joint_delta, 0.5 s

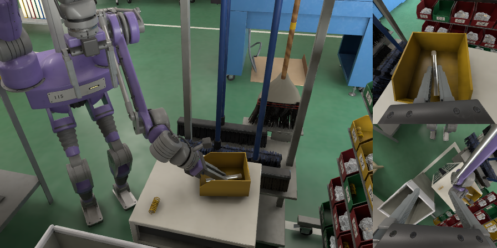R joints -16 24 81 -2 82 16, 525 -28 376, 0 0 -100, 0 100 0, 80. L joints -6 68 125 -48 74 -94, 666 269 19, 25 68 -68, 93 -36 -1, 13. Torso joints 276. Camera 1203 -167 751, -69 40 -60, 51 86 -2

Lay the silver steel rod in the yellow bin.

L500500501500499500513
